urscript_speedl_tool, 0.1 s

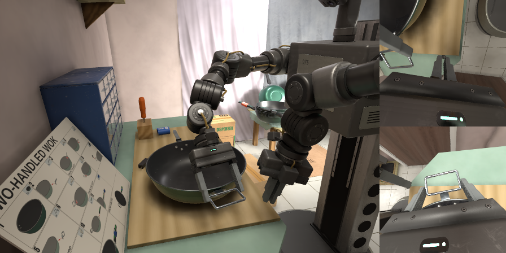R 68 374 489, 24 74 -63, -93 0 -36, 85. L 185 395 490, -26 96 6, 96 27 -8, 7. Base. Camera 475, -2 36 93, 100 5 0

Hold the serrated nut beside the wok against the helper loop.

speedl(in_tool([0.000, 0.000, 0.000, 0.00, 0.00, 0.00]), a=5) # right
rq_move(81) # right
speedl(in_tool([-0.023, -0.047, 0.018, 0.35, 0.47, -0.30]), a=5) # left
rq_move(255) # left
set_base([0.000, 0.000, 0.00])
